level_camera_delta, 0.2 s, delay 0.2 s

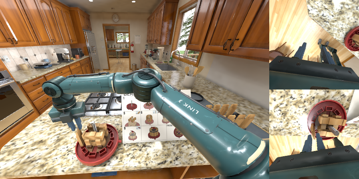R -265 347 279, -1 100 2, 95 0 30, 16. L -512 256 106, -1 100 -2, 89 2 45, 52. Base. Camera 527, 0 48 88, 100 0 0

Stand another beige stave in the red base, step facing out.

R569475515499481499500 L500500501 B500500500
